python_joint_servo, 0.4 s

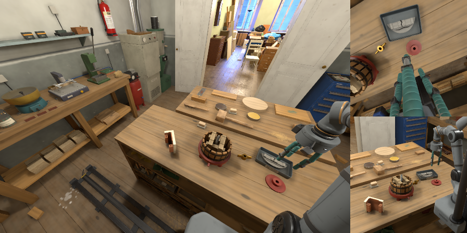R joints 33 -24 17 92 -24 85 -50, 536 -136 226, 0 1 -100, 29 -96 -1, 60. Torso joints 769. Base. Camera 14 209 761, 66 36 -66, 48 -88 0
arm.servo_j([0.576, -0.424, 0.289, 1.605, -0.419, 1.479, -0.876])
arm.gripper.move(0.060)
torso.move(0.769)
base.move(0.000, 0.000, 0.000)

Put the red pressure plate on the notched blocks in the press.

arm.servo_j([0.666, -0.421, 0.414, 1.773, -0.300, 1.108, -0.906])
